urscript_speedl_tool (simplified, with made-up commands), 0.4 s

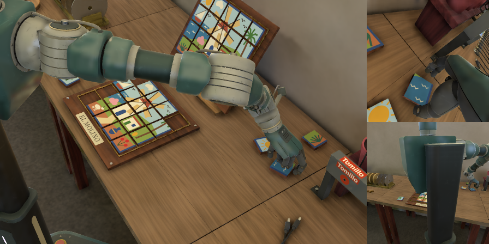R 302 994 827, 0 100 2, 80 1 -60, 72, tips 15 3 124, 24 90 126, 6 90 126, -10 40 66, -22 39 59. Base. Camera 1848, 0 71 71, 100 -1 0

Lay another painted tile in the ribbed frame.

speedl(in_tool([0.000, 0.001, 0.042, 0.00, 0.00, -0.02]), a=5)
rq_move(63)
set_thumb([0.000, 0.000, 0.000])
set_index([0.000, 0.000, 0.000])
set_middle([0.000, 0.000, 0.000])
set_ring([0.000, 0.000, 0.000])
set_little([0.000, 0.000, 0.000])
set_base([0.000, 0.000, 0.000])
